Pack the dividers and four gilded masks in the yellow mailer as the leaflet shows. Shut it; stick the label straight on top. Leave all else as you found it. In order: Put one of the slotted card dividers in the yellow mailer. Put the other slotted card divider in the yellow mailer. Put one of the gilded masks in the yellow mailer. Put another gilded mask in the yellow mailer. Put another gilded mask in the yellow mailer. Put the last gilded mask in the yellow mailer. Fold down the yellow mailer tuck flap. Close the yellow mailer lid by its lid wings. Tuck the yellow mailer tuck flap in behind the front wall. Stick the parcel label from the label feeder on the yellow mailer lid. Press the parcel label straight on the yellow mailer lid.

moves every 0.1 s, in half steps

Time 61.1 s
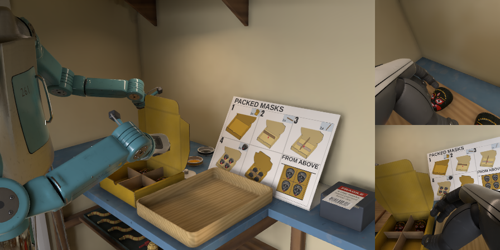C517 R466594484458558570586500551034t515522624i524571625m506571625e414581388 L461616632540591511527500404045t516494625i516412626m506456574e376562591

hold
hold
hold
L523524489500504498500t500506500i500493500
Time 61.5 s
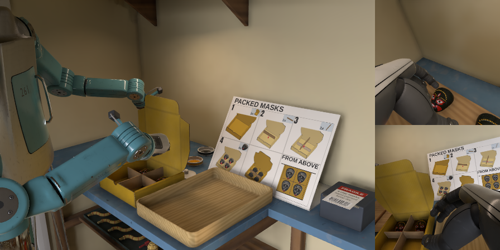C517 R466594484458558570586500551034t515522624i524571625m506571625e414581388 L461616632540591512527500404045t516494625i516412626m506456574e376562591

L543548481500508498500
L555562476500508500500
L554560478500508500500
L554560478500508498500
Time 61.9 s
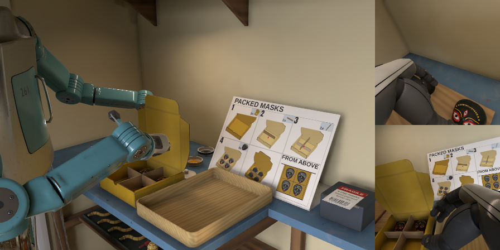C517 R466594484458558570586500551034t515522624i524571625m506571625e414581388 L472629627541591509521500402054t515500625i516406626m506456574e387567584

L550558479500508498500
L538548486
L524538495
L516534502
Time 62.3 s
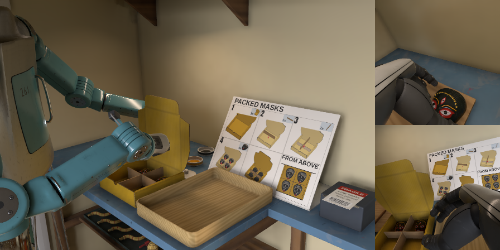C517 R466594484458558570586500551034t515522624i524571625m506571625e414581388 L479638625542590508519500402054t515500625i516406626m506456574e398569576

L514530503
L508518502
hold
hold
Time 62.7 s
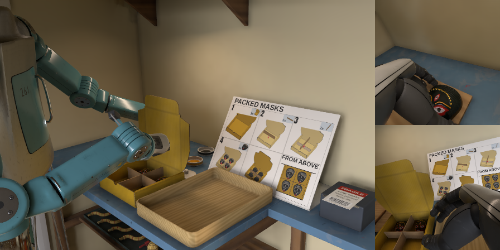C517 R466594484458558570586500551034t515522624i524571625m506571625e414581388 L481642625542590508519500402054t515500625i516406626m506456574e403569573

L500500500
hold
hold
Lt500496500i500504500
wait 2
Lt500497500i500503500
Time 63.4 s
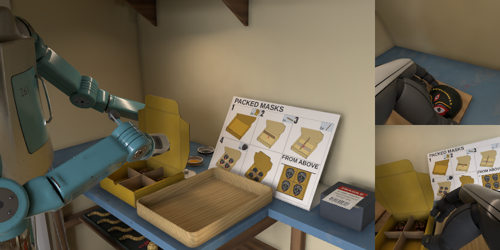C517 R466594484458558570586500551034t515522624i524571625m506571625e414581388 L481642625542590508519500402049t516496625i516409626m506456574e403569573

Lt500497500i500504500
Lt500497500i500499500
Lt500497500
Lt500497500
Lt500497500
Lt500497500i500499500
Lt500497500
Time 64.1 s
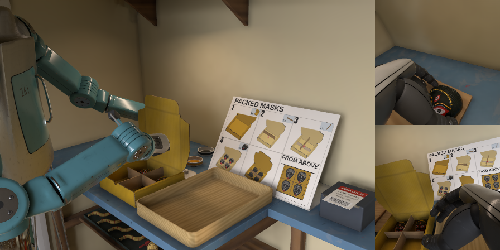C517 R466594484458558570586500551034t515522624i524571625m506571625e414581388 L481642625542590508519500402043t516490625i515408626m506456574e403569573

hold
Lt500502500i500499500
Lt500497500i500505501m500500499
Lt500488499i500514500m500500497
Lt501479497i501522499
Lt501478497i501521499m500500497
Lt501476496i502523498m500500497
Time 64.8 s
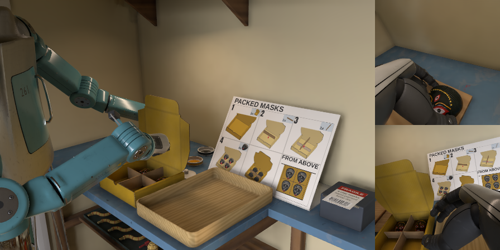C517 R466594484458558570586500551034t515522624i524571625m506571625e414581388 L481642625542590508519500402038t516488624i515413626m506456571e403569573

Lm500500497
Lm500500497
Lm500500497
hold
Lm500500497
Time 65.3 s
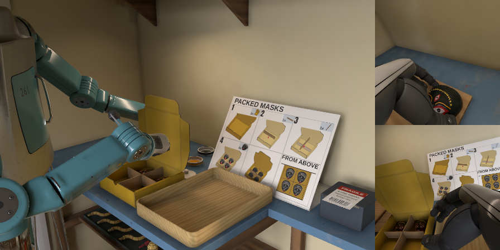C517 R466594484458558570586500551034t515522624i524571625m506571625e414581388 L481641625542590508519500402037t516487624i516413626m506456566e403569573

L500498502
L491482510m500500497
L481464520
L463450535
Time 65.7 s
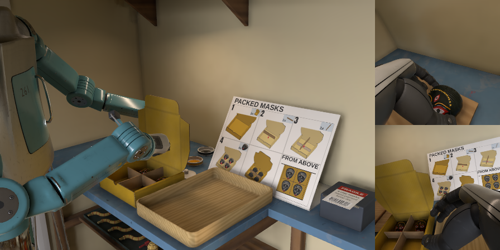C517 R466594484458558570586500551034t515522624i524571625m506571625e414581388 L478637628542590508519500402037t515487624i516413626m506456563e399569576

L448446537500502498500m500499499e425484557
L429450516502504492500
L413458484501506486500
L406466456503506480500
